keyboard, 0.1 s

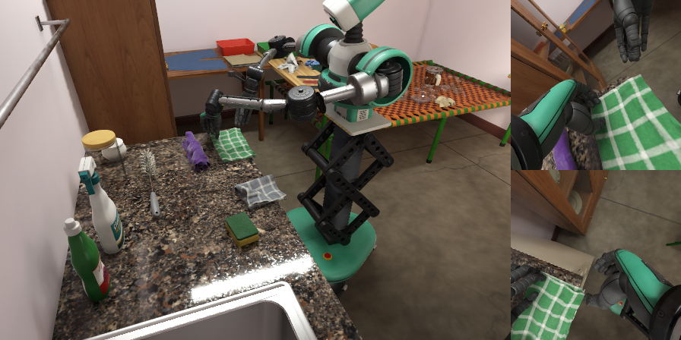R -81 663 1346, -20 67 -72, -25 67 70, 56, tips 14 11 124, 21 82 125, 4 83 125, -12 83 122, -28 85 109. L -176 669 1241, 0 100 1, 33 1 -94, 30, tips 15 -24 124, 21 -69 125, 4 -69 125, -13 -70 122, -28 -72 109. Base. Camera 826, -1 57 82, 100 1 0

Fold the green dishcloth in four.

L> r1 x1 thumb 0 -2 0 index 0 2 0 middle 0 3 -1 ring 0 4 0 little -1 4 0
